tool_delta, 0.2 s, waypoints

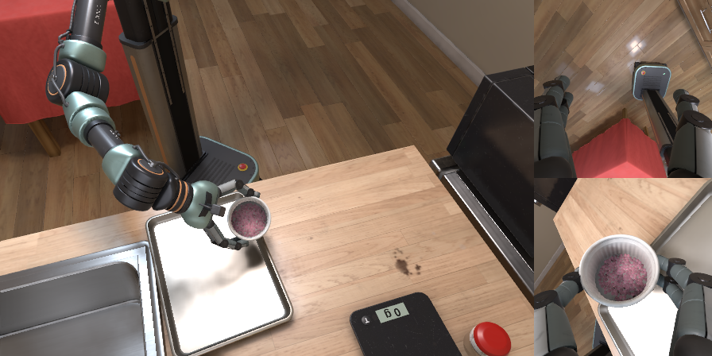R -48 674 431, 72 68 13, -30 47 -83, 80, tips 0 -53 146, 12 45 147, -12 44 147. L 224 461 1292, 0 100 0, -48 0 -88, 126, tips 0 75 145, 12 -74 147, -12 -74 147. Camera 763, 0 78 63, 100 1 0

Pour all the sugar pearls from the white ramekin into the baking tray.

R479521475501499520485t500523499i500481498m500482498 L500500500500500500500
